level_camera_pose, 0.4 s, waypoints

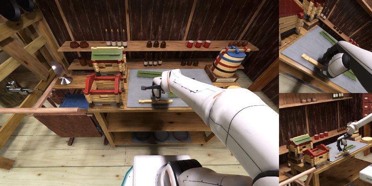R 107 564 477, 0 100 1, -1 -1 100, 26, tips 21 43 177, 34 90 178, 9 90 178, -14 57 94, -30 56 84. Base. Camera 634, 0 74 67, 100 0 0
R527641369500600501499499600026t500500500i500500500m500500500r500500500l500500500 B500500500

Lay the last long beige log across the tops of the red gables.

R527650369500600500499500600027m500501500
